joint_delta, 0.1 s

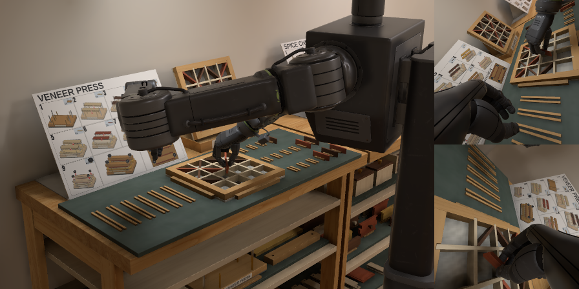R joints 45 49 -78 122 15 -65 44, 459 -131 68, 17 -20 -96, 85 53 4, 2, tips 11 30 105, 17 44 104, 3 45 103, -8 33 56, -18 33 51. L joints 77 48 -89 103 83 -47 -7, 520 109 164, 0 0 -100, -49 87 0, 13, tips 13 -27 105, 20 -52 106, 5 -52 105, -8 -34 56, -18 -33 50. Torso joints 831. Base. Camera -320 1216 705, 48 -80 -35, -86 -51 0

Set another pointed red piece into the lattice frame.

R495483501497487478515498t499506498i500498499m500497499r500500500l500500500 L500500500500500500500501t500500500i500500500m500500500r500500500l500500500 B500500500
